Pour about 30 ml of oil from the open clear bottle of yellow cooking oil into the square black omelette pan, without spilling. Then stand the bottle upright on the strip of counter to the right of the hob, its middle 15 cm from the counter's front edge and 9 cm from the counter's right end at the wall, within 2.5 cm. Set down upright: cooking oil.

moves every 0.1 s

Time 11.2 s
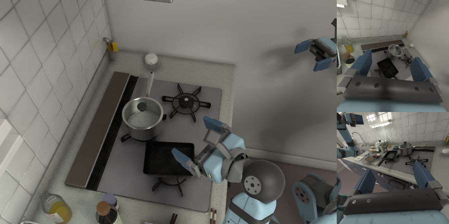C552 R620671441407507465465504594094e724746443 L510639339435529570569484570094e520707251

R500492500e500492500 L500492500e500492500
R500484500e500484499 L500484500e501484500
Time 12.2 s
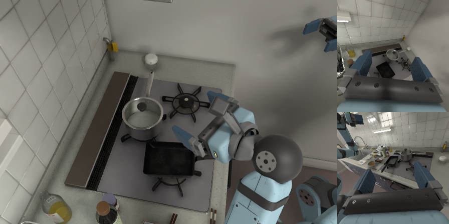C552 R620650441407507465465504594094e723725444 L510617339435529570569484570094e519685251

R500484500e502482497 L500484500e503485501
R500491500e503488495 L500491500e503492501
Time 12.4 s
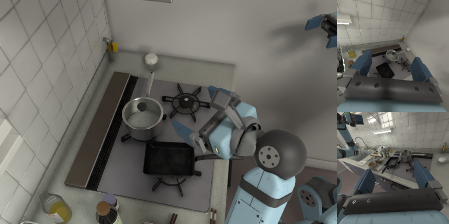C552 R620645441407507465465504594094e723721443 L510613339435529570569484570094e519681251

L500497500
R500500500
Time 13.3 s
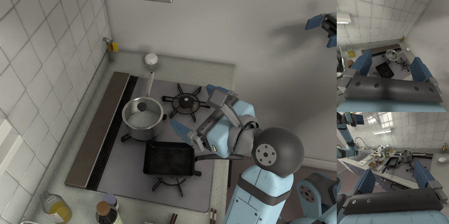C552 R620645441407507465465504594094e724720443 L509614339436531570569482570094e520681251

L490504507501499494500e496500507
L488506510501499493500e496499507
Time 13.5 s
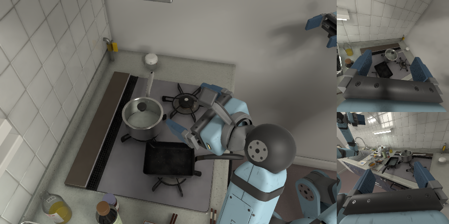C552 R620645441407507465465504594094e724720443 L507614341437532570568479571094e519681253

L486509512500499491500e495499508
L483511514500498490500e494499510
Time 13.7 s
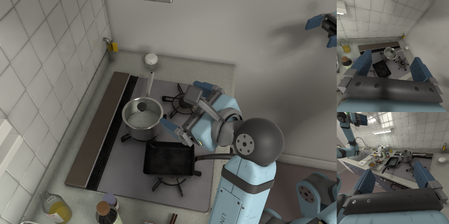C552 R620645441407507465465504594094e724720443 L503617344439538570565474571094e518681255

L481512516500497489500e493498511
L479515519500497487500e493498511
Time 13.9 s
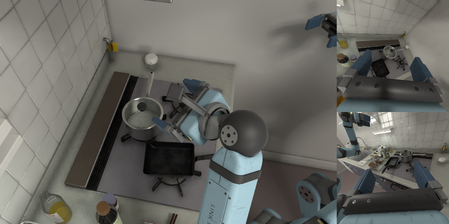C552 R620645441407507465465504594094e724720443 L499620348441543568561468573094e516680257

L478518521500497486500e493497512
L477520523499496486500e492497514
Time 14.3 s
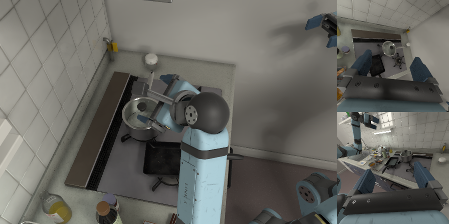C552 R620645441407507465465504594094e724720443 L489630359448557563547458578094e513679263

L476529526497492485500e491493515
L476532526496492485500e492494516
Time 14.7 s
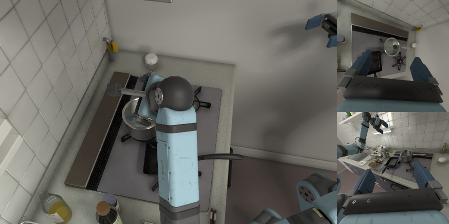C552 R620645440407507465465504594094e724720443 L478644370454573551526456586094e509676270

L476538522493487488500e491490515
L476539519492487489500e492490513
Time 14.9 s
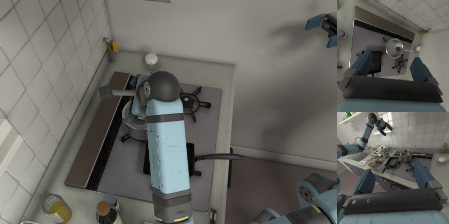C552 R620645441407507465465504594094e724720443 L474651374456578544516459590094e507673274

L476540515491486490500e492488514
L476540510491485492500e492486513
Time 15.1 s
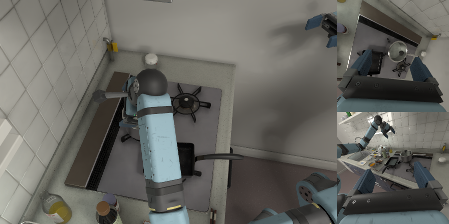C552 R620645441407507465465504594094e724720443 L467662378458586531500466594094e505671277

L476540506490484494500e493487512
L475539501489483496500e493486512
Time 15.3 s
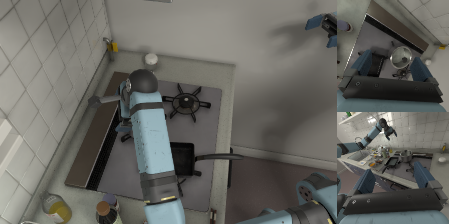C552 R620645441407507465465504594094e724720443 L462671379459589519487474596094e504668280

L474536496490483497500e494486510
L474533491490482499500e494485510
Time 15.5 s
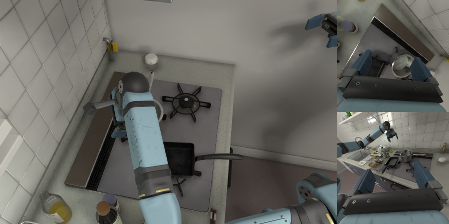C552 R620645441407507465465504594094e724720443 L457677379459591509477480595094e502665282

L474530487489482500500e495484508
L473526483489483502500e495485509
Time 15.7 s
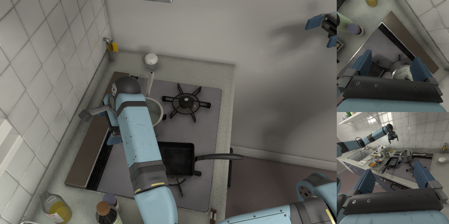C552 R620645441407507465465504594094e724720443 L450685375459591492461490591094e501661285

L474522480490483503500e496486507
L475519477491483504500e496486506
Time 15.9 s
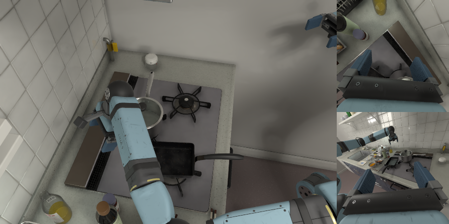C552 R620645441407507465465504594094e724720443 L444690370458589480449496586094e500658286

L475515475491484505500e497486505
L476511474491486505500e497486505
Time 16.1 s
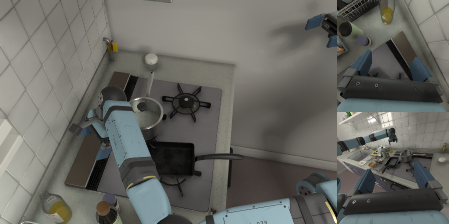C552 R620645441407507465465504594094e724720443 L438693364458585469439499580094e500655287

L477507474492487506500e498488503
L479505474493487506500e498490503
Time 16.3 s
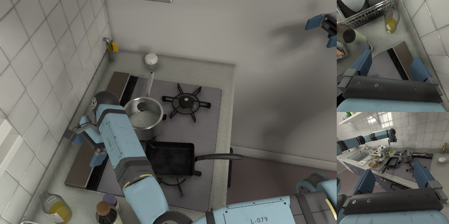C552 R620645441407507465465504594094e724720443 L433695359458581460432501573094e499653288

L481503475494488506500e498490503
L483501477494490506500e499492502
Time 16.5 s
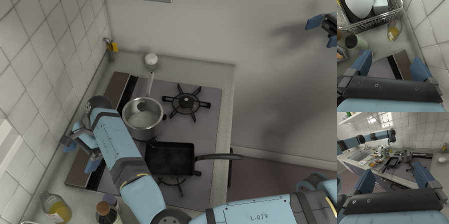C552 R620645441407507465465504594094e724720443 L429695353458577452425501567094e499650289

L486499479495492505500e499492501
L489498483496493505500e499493501
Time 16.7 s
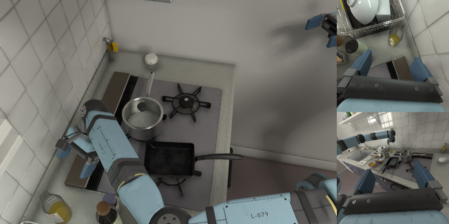C552 R620645441407507465465504594094e724720443 L426695349458574447421500562094e499649289

L491498485497494504500e499496501
L493499489497496503500e500496500
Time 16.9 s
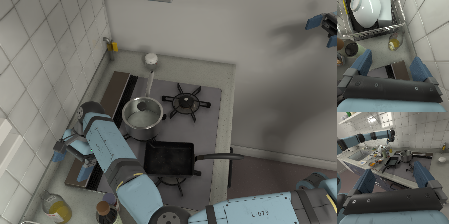C552 R620645441407507465465504594094e724720443 L424695346458571444419499559094e498648289

L495500493498497502500e500498501
L498499497e500500500
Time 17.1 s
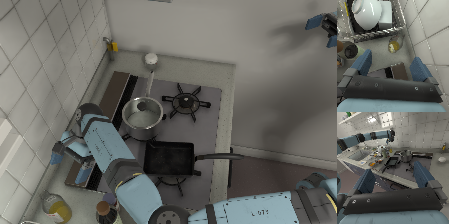C552 R620645441407507465465504594094e724720443 L423695344459570442418499557094e498647290

Le499499501
hold
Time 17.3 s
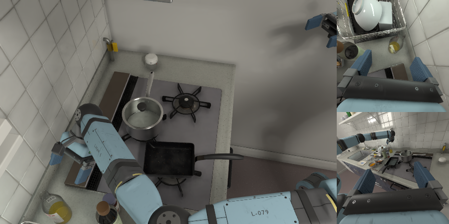C552 R620645441407507465465504594094e724720443 L423694344459570442418499557094e498647289

hold
hold
L498504500
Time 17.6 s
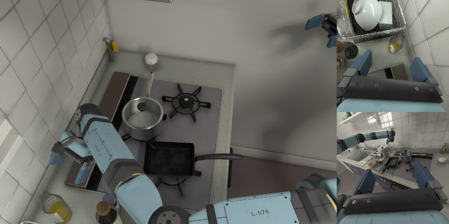C552 R620645441407507465465504594094e724720443 L423694344459570442418499557094e498647289

L495508499
L489514497500499500500
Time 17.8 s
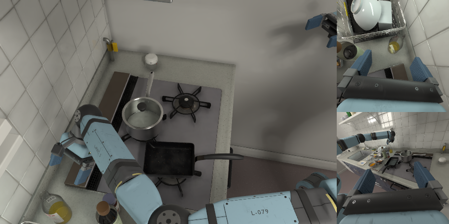C552 R620645441407507465465504594094e724720443 L422696344459570442418499557094e498647290

L484520495500498499500
L481524494
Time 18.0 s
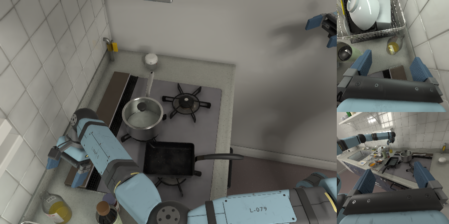C552 R620645441407507465465504594094e724720443 L419700343460570441417499556094e498649293

L482524495500499500500
L485521496500499500500
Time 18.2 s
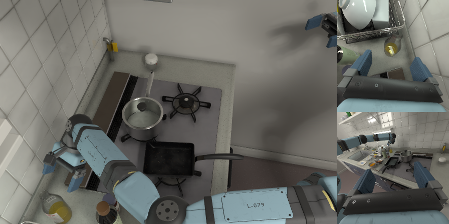C552 R620645441407507465465504594094e724720443 L415704342461571441417500555094e498652297

L489517497
L493511498500500500500
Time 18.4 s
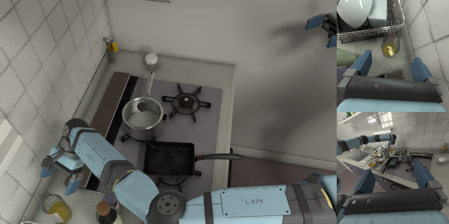C552 R620645441407507465465504594094e724720443 L412710341461571441416500554094e499654300

L497507498
L499503500
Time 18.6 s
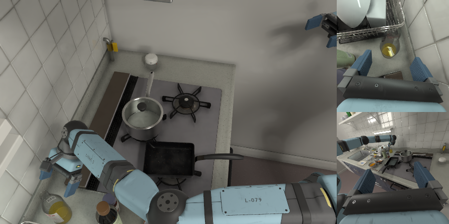C552 R620645441407507465465504594094e724720443 L411711341462571440416500554094e499654301

hold
hold
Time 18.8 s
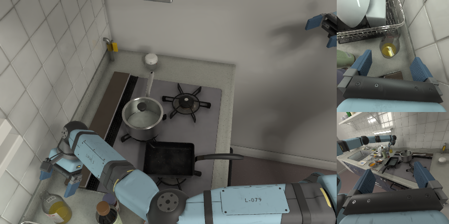C552 R620645441407507465465504594094e724720443 L411712341462571440416500554094e499655301

L500500500
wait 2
L500504498
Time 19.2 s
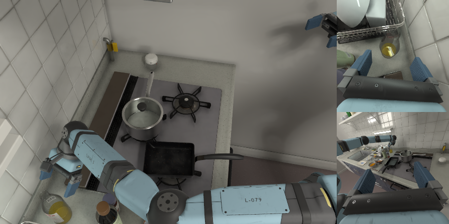C552 R620645441407507465465504594094e724720443 L411712341461571441416500554094e499655301

L500509495
L499515491
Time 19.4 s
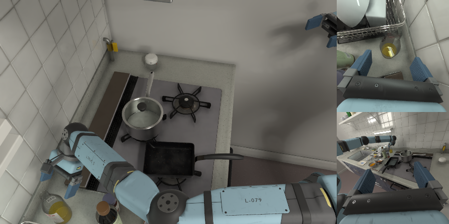C552 R620645441407507465465504594094e724720443 L411713340461571441416500554094e499655300

L498520488
L496522486
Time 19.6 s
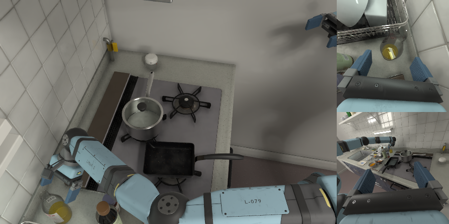C552 R620645441407507465465504594094e724720443 L411718337461570440416500554094e499657300

L495520485
L494517487
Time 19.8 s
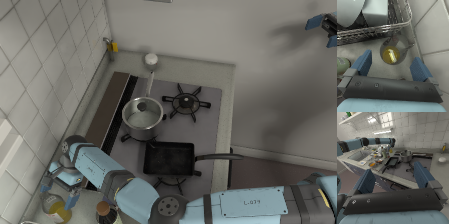C552 R620645441407507465465504594094e724720443 L409722334462570440416500554094e500659299

L494514489
L496510493
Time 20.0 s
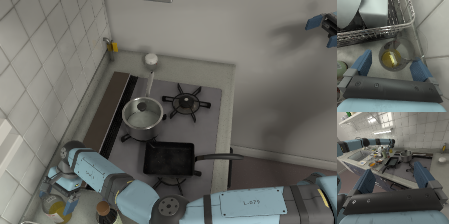C552 R620645441407507465465504594094e724720443 L408726331462570440416500554094e500660300

L497505496
L499502498
